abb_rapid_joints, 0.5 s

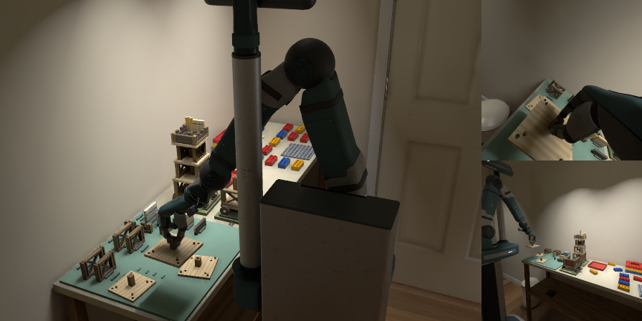R joints -92 9 139 -7 9, 23 433 186, -9 4 -99, 8 100 3, 1, tips 15 35 125, 16 58 126, 7 44 64. Torso joints 676. Base. Camera -866 -198 931, 81 39 -44, 42 -91 -3
MoveAbsJ [-92.2,9.3,138.7,-7.0,8.8], vmax, fine, tool0;
g_MoveTo 1.4;
Set_thumb [15.2,34.6,124.6];
Set_index [15.7,58.4,125.7];
Set_middle [6.7,43.6,63.7];
Set_torso [676.5];
Set_base [0.0,0.0,0.0];

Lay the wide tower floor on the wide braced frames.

MoveAbsJ [-91.9,7.9,138.5,-5.3,8.7], vmax, fine, tool0;
g_MoveTo 0.0;
Set_thumb [16.2,46.1,121.4];
Set_index [17.9,47.4,122.8];
Set_middle [6.7,44.6,63.2];
